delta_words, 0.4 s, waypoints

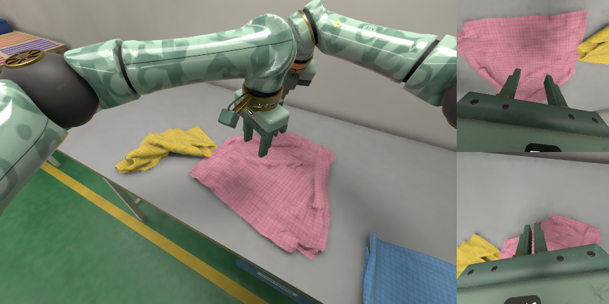R 157 307 510, -2 93 35, 99 6 -10, 6. L 63 312 306, 3 100 6, -53 -4 85, 47. Base. Head 0 48. Camera 616, 0 74 67, 100 0 0

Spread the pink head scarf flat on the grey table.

R left 3 down 3 away 5 tipaway 1 ccw 8 tipright 1 close 6 L right 26 down 2 near 1 tipaway 1 tipright 1 B500500500
